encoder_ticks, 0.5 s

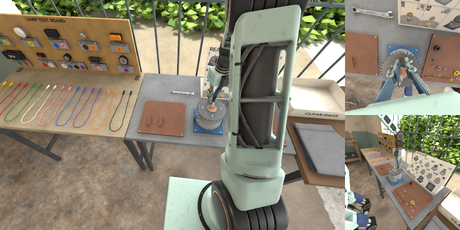R joints -16 33 -22 105 18 45 -38, 513 -5 139, 0 1 -100, 38 -92 -1, 15. Torso joints 414. Base. Camera -8 143 710, 57 6 -82, 11 -99 0
1861,2428,1795,3240,2249,2563,1620,15,414,0,0,2048

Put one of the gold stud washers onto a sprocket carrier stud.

1865,2438,1800,3242,2254,2551,1616,11,414,0,0,2048
